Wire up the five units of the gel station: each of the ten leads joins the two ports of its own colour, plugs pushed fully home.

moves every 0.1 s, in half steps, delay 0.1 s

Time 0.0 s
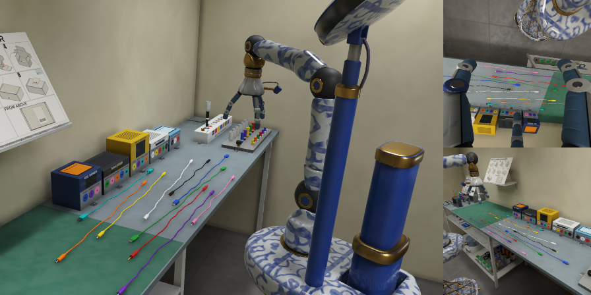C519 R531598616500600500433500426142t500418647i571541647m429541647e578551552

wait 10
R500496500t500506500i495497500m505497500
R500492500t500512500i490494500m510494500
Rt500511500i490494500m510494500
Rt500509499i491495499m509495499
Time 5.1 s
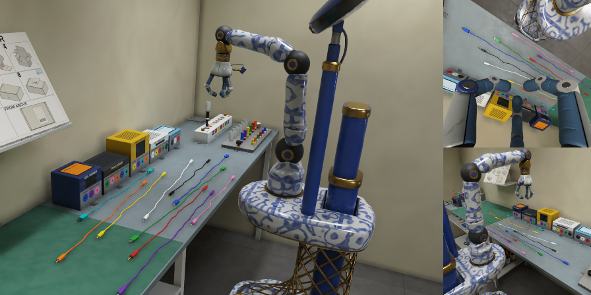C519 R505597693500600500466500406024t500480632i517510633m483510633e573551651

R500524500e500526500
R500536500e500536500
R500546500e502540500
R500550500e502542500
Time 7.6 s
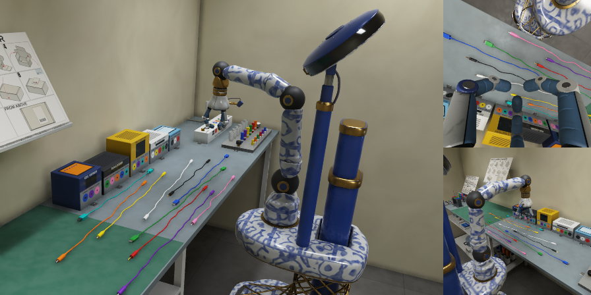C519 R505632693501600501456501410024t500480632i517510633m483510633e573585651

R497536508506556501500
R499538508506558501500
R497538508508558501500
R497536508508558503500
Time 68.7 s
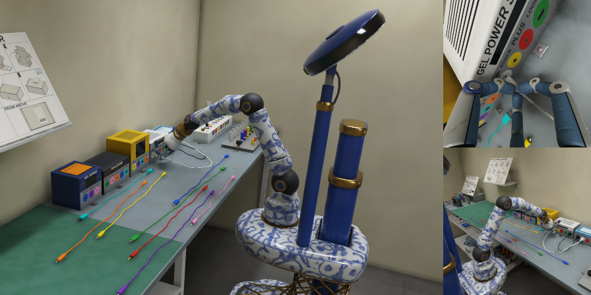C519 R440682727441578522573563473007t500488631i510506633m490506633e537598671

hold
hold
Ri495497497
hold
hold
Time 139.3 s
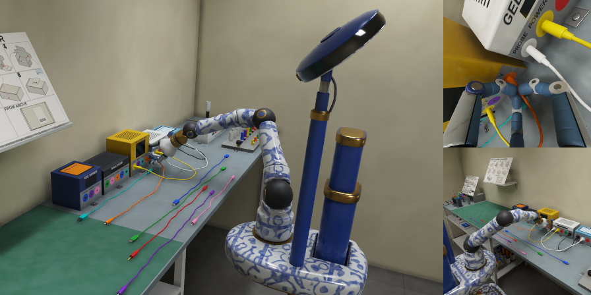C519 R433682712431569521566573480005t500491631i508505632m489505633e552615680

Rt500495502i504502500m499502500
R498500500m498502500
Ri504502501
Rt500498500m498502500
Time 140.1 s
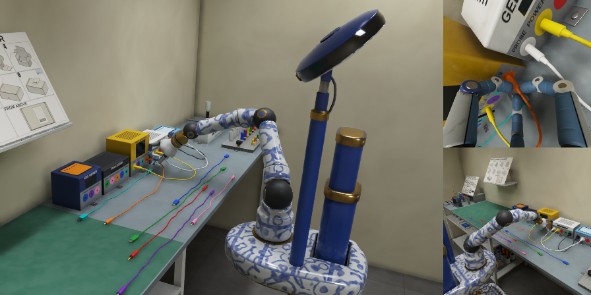C519 R434682712430569521566573480016t500484633i514508633m486508632e553614680

R509482495t500497500i503502500m497502500
R511468491496502500500
R521464476484512500500i502501500
R528466455471522503500
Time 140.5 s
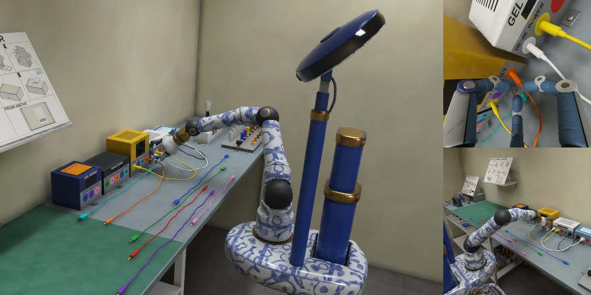C519 R437678710431569520565572476022t500481633i517510633m484510633e555612679

R527474439463530504500
R522484430458536501500
R507490422454538500500
R491494420454538500500
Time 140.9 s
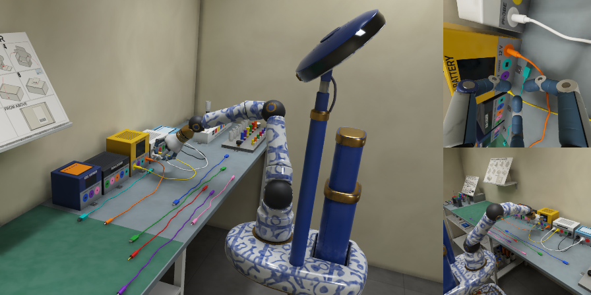C519 R442673698433572517555564447023t500480633i517510633m483510633e559603669

R479498421454538500500
R473500420456538499500
R472500418456540499500
R470498418458540499500
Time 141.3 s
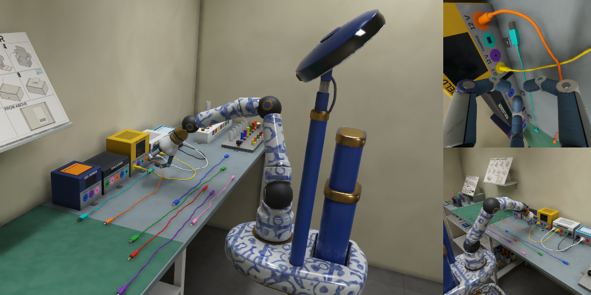C519 R437672678437577510530536412023t500480633i517510633m483510633e554597660

R471498420458540497500
R471500420458542495500
R471500420458542495500
R471498420460542495500
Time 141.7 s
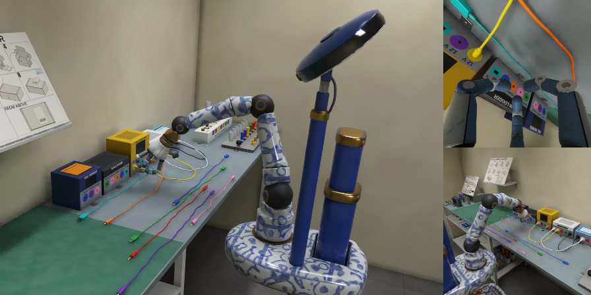C519 R431672660442581505499505400023t500480633i517510633m483510633e545595651

R471498420461542493500
R472500418461544493500
R472500418461544493500
R471498420463544492500
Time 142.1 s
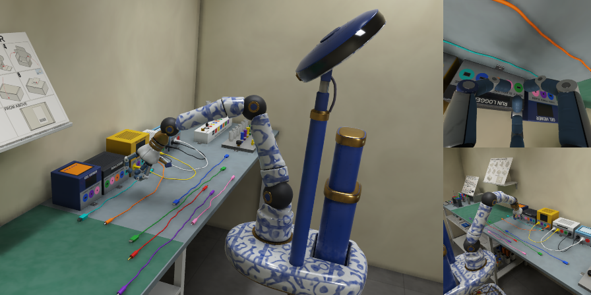C519 R424672642446584499466476409023t500480633i517510633m483510633e537594644

R471500420463546490500
R471500420463546490500
R471498420463546490500
R471498420463546490500
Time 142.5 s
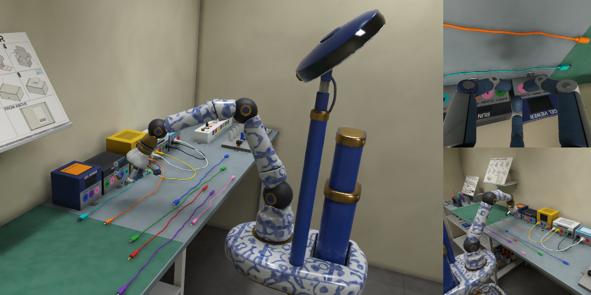C519 R418672623451587493435458437023t500480633i517510633m483510633e528596637

R471500420465546488500
R471500420465546486500
R471500422467546486500
R471500424467546486500
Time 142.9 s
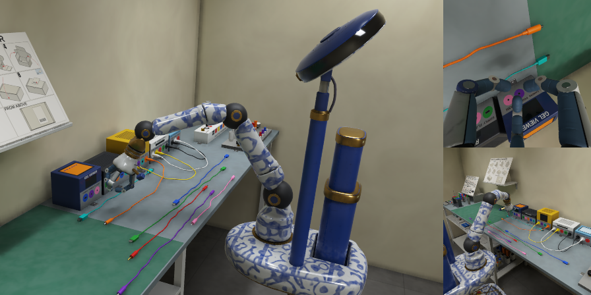C519 R412672605456589486414454476023t500480633i517510633m483510633e519600631

R462506431468546484500
R453512442468546484500
R441522455470548482500
R435530468472546483500
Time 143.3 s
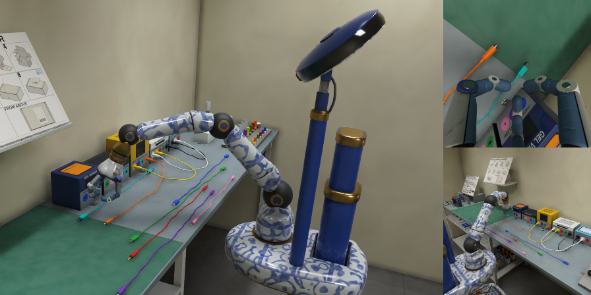C519 R402674591461590480408465519023t500480633i517510633m483510633e507608623

R444538479477536487500
R463538490485524492500
R482530496492512497500
R494522499
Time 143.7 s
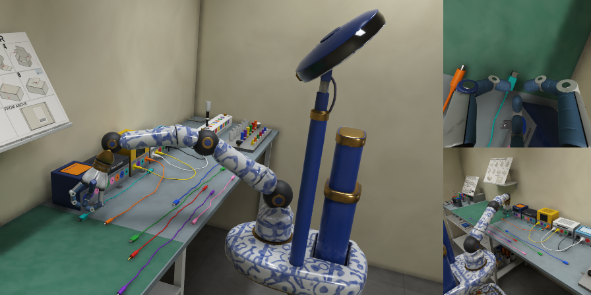C519 R392683586465590476413479545023t500480633i517510633m483510633e494623618

R500512500
hold
R500500500
hold
hold
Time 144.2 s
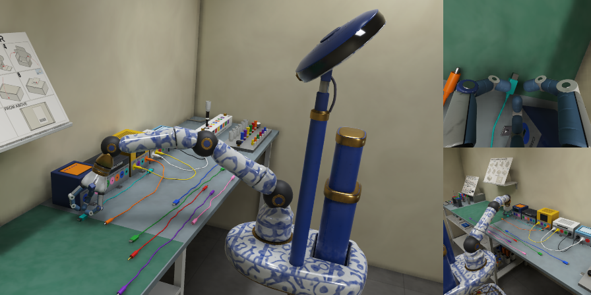C519 R392685586464590475414478545023t500480633i517510633m483510633e494624618

R498508502t500495500i504502500m495502500
R494514503t500491500i507504500m492504500
R494516501500498502500
R498518500t500496500
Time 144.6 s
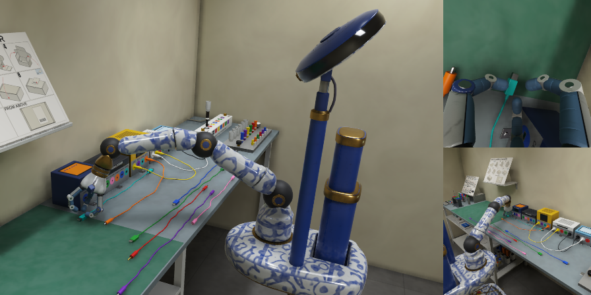C519 R391687587464590475413478545035t500474633i522513633m478512633e493626618

R498518502
R498518502
R500512500
R502508500
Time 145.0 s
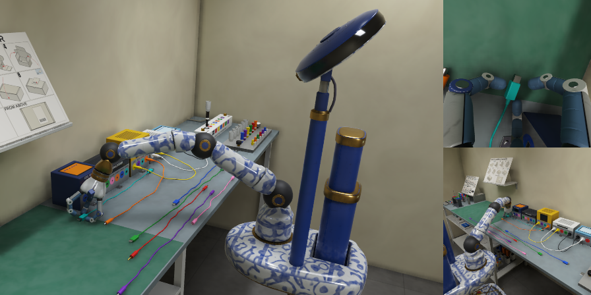C519 R390691587464590475413478545040t500472632i524514633m476514632e493627618

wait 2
Rt500502501i497499500m501498501
Rt500508501i493496500m506495501
Rt500511501i490494500m509494501
Rt500510501i490494500m510494501
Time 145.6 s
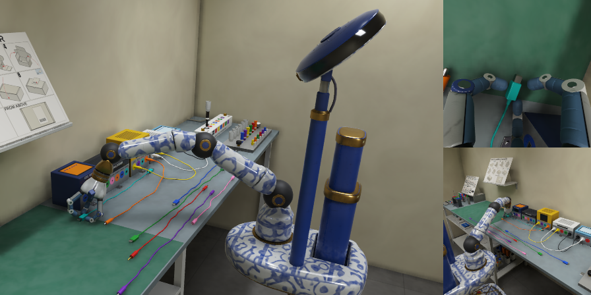C519 R391691587464590475413478545034t500476632i522513633m478513632e493626619

Rt500503500m502498500
Rt500497499i498499497m501498498
R498506498t500498497i498498495m501497496
R501502490t500498498i498498496
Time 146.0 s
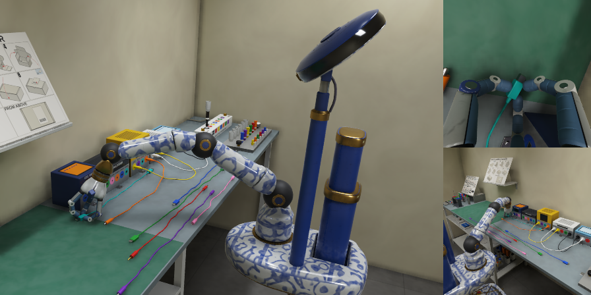C519 R391691587464590475413478545022t500481633i516510634m484511633e493626619

R505496478t500499500i499499498m500499499
R506492464t500502500i498498500m501499500
R508490453
R508494449i498498500m502499500
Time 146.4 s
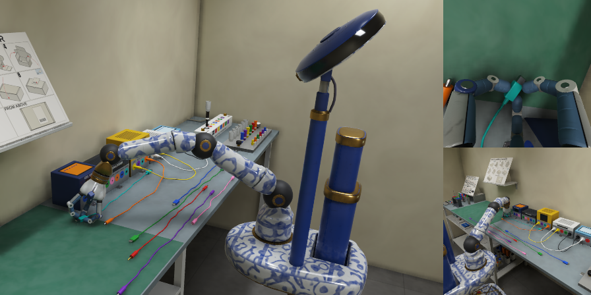C519 R391691582464590475413478544021t500480631i515509631m484509631e493626616

R508498447i497498499m503498499
R508500447t500502500
R508500449
R508500449i498499499
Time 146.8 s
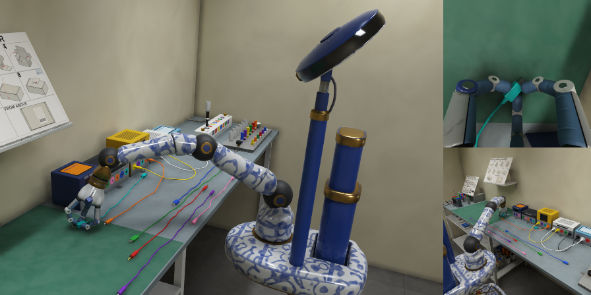C519 R393690572464590475413478545018t500481631i514508631m486508631e493626610

R508500447t500503499i498499499m503498499
R508500449
R508504453
R507506463
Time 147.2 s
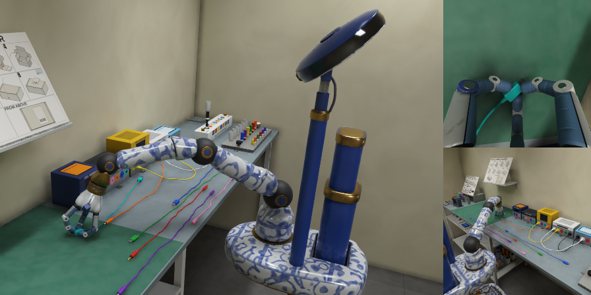C519 R395690560464590475413477545017t500481632i513507631m486509631e493627603

R505506476t500502499m502498499
R501504492t500501500i499500500m501499500
R500502498t500499500i501500500m499500500
Rt500498500i501501500m499501500
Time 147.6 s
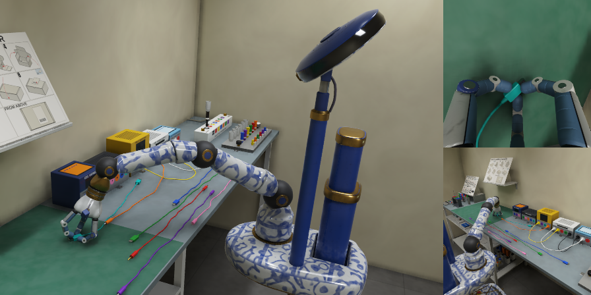C519 R396691553464590475413477545017t500482632i513507631m486509632e493629600

Rt500497500i502501500m498501500
Rt500496500i503502500m497501500
Rt500493501i507504500m494503500
Rt500488503i509505501m492504501
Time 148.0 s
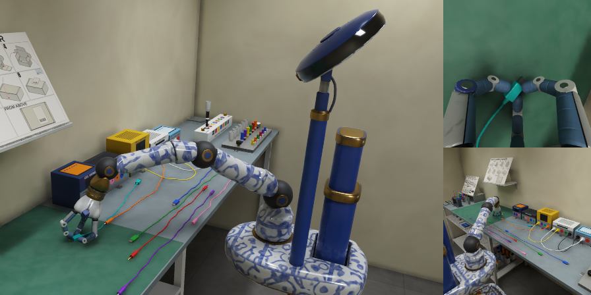C519 R396691553464590475413477545022t500479631i515509631m484510632e493629600

Rt500488503m492504501
Rt500490502i505503501m493503501
R500502500
R500492500t500496502i501500500m500499500
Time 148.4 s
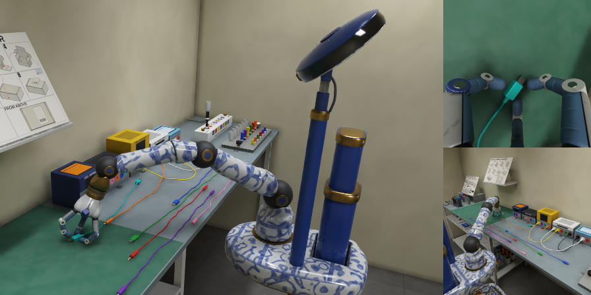C519 R396691553464590475413477545039t500471632i523513632m477514632e493628600

R500478500t500500502i497498499m504497499
R500466500500500500500i496498498
R500466500t500503500
R498476500t500501499i503502501m497502501
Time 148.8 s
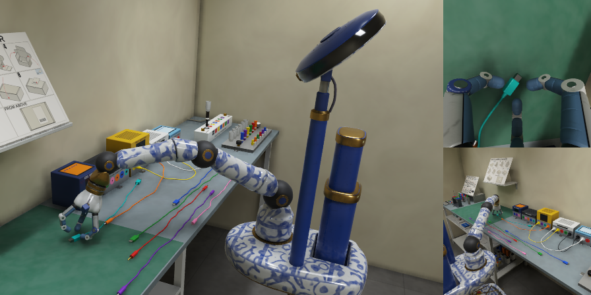C519 R396687553464590475413478544038t500469634i522512632m478512632e494628600

R500486500t500502499
Rm497502501
hold
Rt500501500
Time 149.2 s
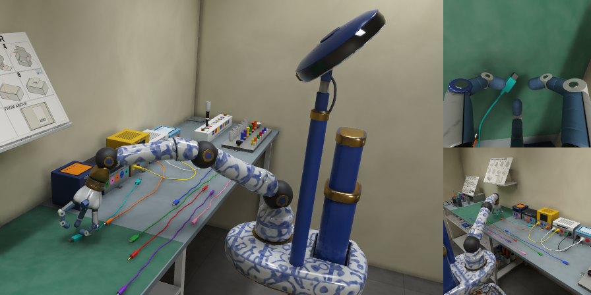C519 R396683553464590475413478544040t500471633i525514632m476514632e494628599

hold
R500496502t500504500i498499500m502499500
R503486512506494501500t500505500i496498500m504498500
R507472525512486499500t500505500
R511458542518476500500i496498500m504498500
R515454556524468499500t500503500i496497500m504497500
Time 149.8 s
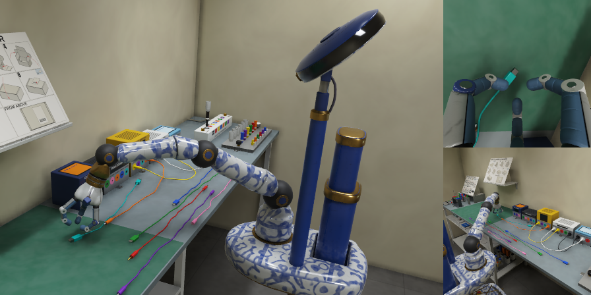C519 R396680556465591477411476539033t500476633i522513632m479512632e494628600

R521462577531462498500m503498500
R525478596535456496500t500500499i498499499m502499499
R529490608533454494500t500505497i492496495m508496495e509470545
R531498612533452492500t500500499i498499499m502499499e510472550
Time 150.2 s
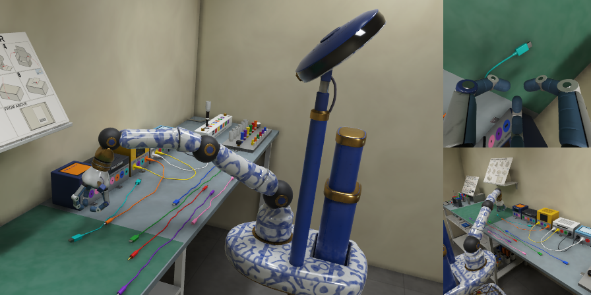C519 R401672572472595488404472506025t500479632i518510632m482510632e496623604

R531500612533452490500t500505498i493496497m507496497e511476544
R529500610532452488500t500499502i503502503m497502503
R529500610530452485500
R531500612530452483500
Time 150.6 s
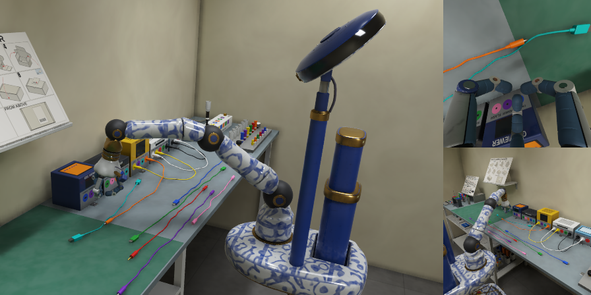C519 R408672597480598503408483465015t500482631i513508630m488507630e499617615

R531502612530452481500i502501501
R529500612529452479500
R529502612525452477500m499500500
R531502612525452477500
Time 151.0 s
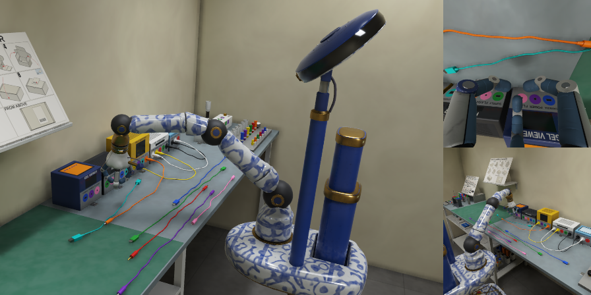C519 R414672619489598516423502436023t500480633i517510632m484510633e502614623

R529502610523452475500
R529506608523454473500
R528524604521454472500
R523538591519458472500
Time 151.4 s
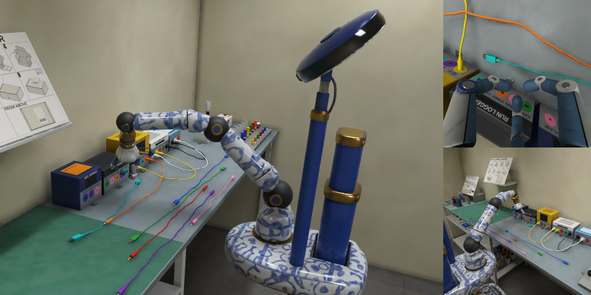C519 R422673648500595533459530414023t500480633i517510633m483510633e503614630

R516548564515470478500
R510550537508480487500
R506540515505490495500
R502526504
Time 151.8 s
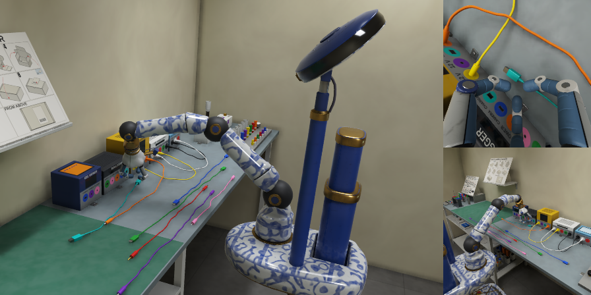C519 R426682663506590542487543411023t500480633i517510633m483510633e503615635

R498514500
R500506500
hold
hold
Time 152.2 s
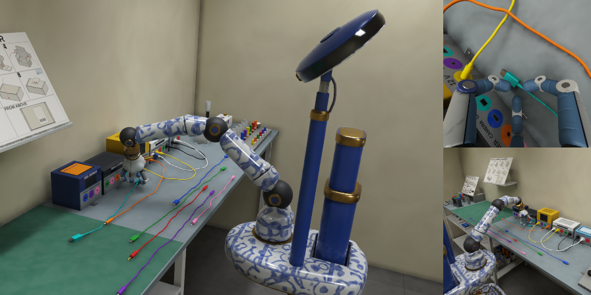C519 R426686664506590544488544411023t500480633i517510633m483510633e503616635

hold
R500506504
R499512508
R499516506
R500516504
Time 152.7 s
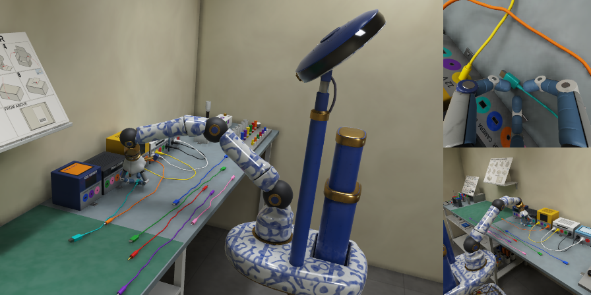C519 R426688664506590544488544411023t500480633i517510633m483510633e502616635

R500514502
R500510500
hold
R500502500
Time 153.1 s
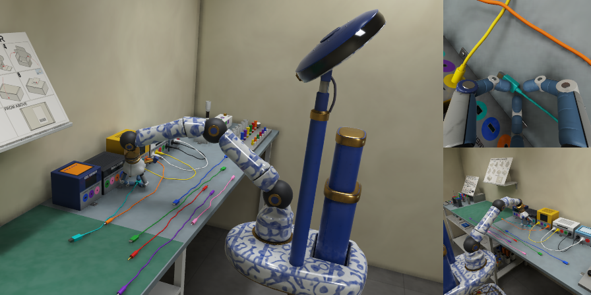C519 R426691665506590544488544411023t500480633i517510633m483510633e502617635

R500502500t500505500i496497500m504498500
hold
Ri496497500m504498500
R500504498498500498500t500504500i495498500m504497500
Ri495498500m504497500
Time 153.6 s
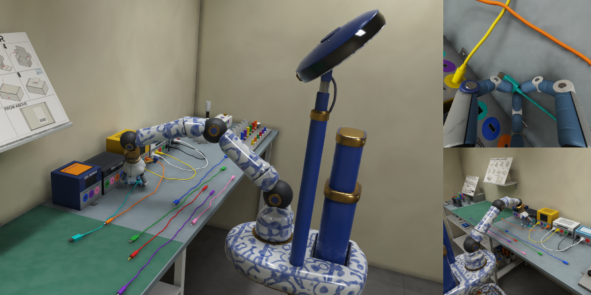C519 R426691665505590544488544411016t500483632i513507633m486508633e502617635

Rt500503501i496498500m504497500
Rt500503501
Rt500504501i500499500m501500500
Ri500500499
Rt500505500
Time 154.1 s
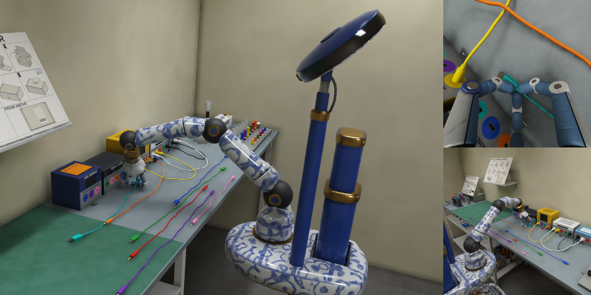C519 R426690665506590543488544411009t500486633i510506633m489506634e502617635

Rt500501499i497498498m504497497
Rt500502498i495497497m505496496
R500504500
R500496502
R500490502
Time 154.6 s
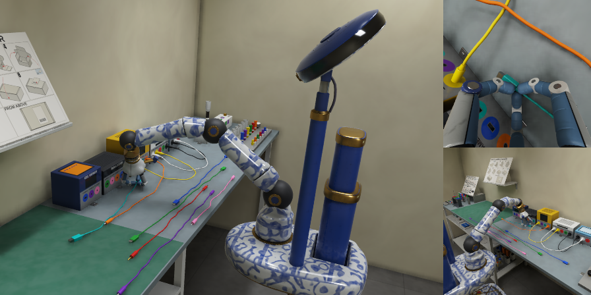C519 R426690665506590543488544411007t500487631i509505632m490505633e502617635

R500484500
R500480500
R500478500
R500478500m504499498
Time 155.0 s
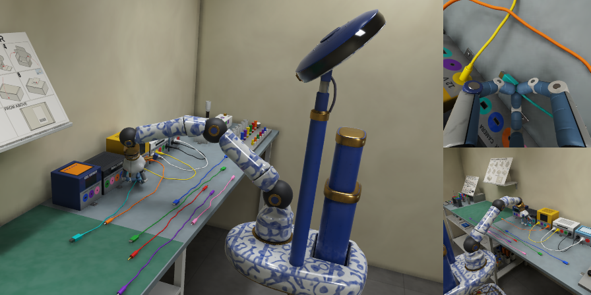C519 R426687665506590543488543411005t500488631i508504632m491504632e502617635

R500478500
R500484500
R500492500i496499498
R500496500
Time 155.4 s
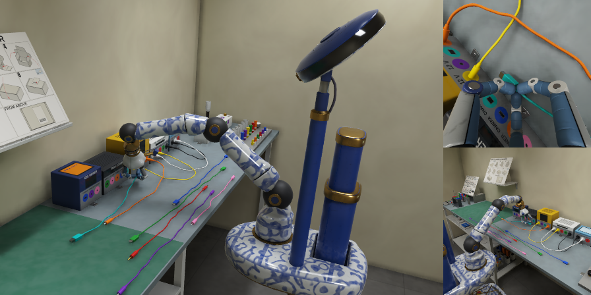C519 R426683665506590543488543411004t500488631i509503632m491504632e503616635

hold
hold
hold
R510480497
R521460492
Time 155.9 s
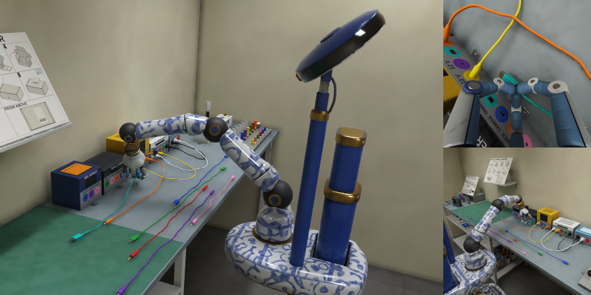C519 R426683665506590543488543411004t500488631i508503632m491504632e503616635

R527450491
R525452491e528472501
R521464492500500500500
R512478497
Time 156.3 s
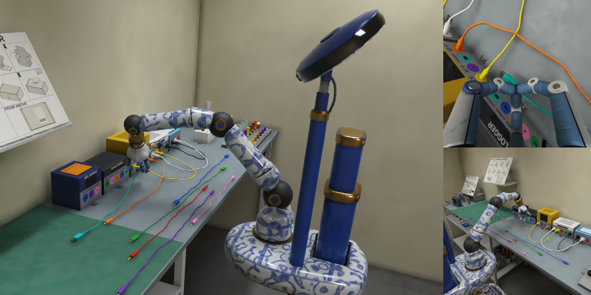C519 R430674663506590543488544411004t500488631i508503632m491504632e508610634

R506488499
R502494498
hold
hold
